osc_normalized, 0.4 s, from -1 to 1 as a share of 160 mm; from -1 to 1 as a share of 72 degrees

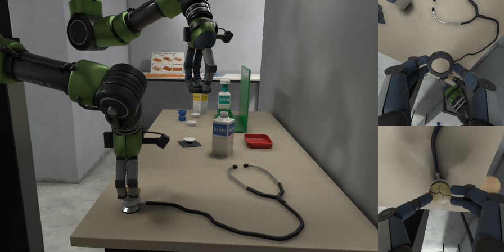R 417 -41 43, 0 0 -100, 50 -87 0, 30, tips 0 -24 129, 12 24 130, -12 23 130. L 500 150 253, 0 0 -100, 71 -71 0, 46, tips 0 32 145, 12 -31 146, -12 -31 146. Base. Camera 764 -541 344, -38 89 -25, 92 39 1

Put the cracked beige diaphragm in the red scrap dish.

[-0.003, 0.000, 0.018, 0.000, 0.000, 0.000, 0.76, 0.000, 0.000, 0.000, 0.000, 0.000, 0.000, 0.000, 0.000, 0.000, 0.000, 0.000, 0.000, 0.000, 0.000, 0.000, 0.51, 0.000, 0.000, 0.000, 0.000, 0.000, 0.000, 0.000, 0.000, 0.000, 0.000, 0.000, 0.000]
